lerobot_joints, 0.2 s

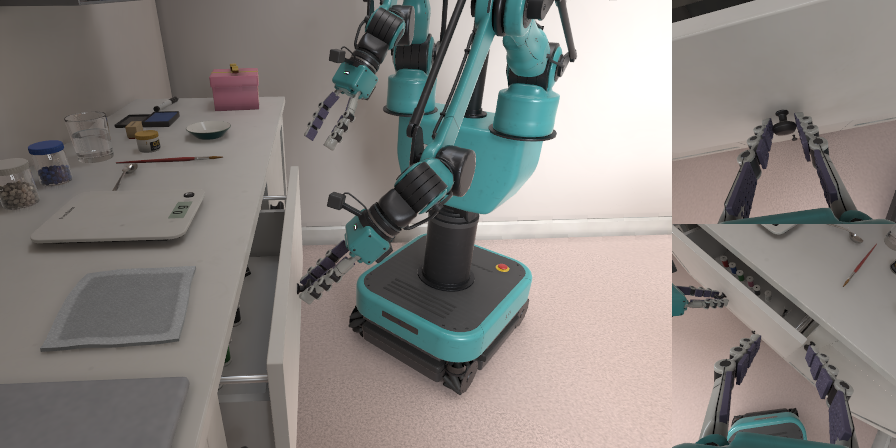R joints -24 17 137 -26 61 45, 571 -42 280, 60 -15 -79, -24 -97 0, 69. L joints 7 66 140 38 65 119, 786 134 94, 49 -50 -71, -71 -71 1, 33. Torso joints 23. Camera 1230 602 561, -65 -60 -47, -67 74 -1
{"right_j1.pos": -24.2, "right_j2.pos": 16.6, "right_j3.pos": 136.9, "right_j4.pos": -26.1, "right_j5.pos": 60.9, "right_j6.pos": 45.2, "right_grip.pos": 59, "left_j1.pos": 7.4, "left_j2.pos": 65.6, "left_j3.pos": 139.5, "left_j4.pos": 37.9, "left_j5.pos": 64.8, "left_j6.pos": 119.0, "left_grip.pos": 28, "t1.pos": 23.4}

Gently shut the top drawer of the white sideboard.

{"right_j1.pos": -24.2, "right_j2.pos": 16.7, "right_j3.pos": 136.9, "right_j4.pos": -26.0, "right_j5.pos": 60.9, "right_j6.pos": 45.1, "right_grip.pos": 59, "left_j1.pos": 4.7, "left_j2.pos": 69.0, "left_j3.pos": 135.7, "left_j4.pos": 38.0, "left_j5.pos": 62.4, "left_j6.pos": 120.8, "left_grip.pos": 1, "t1.pos": 23.3}
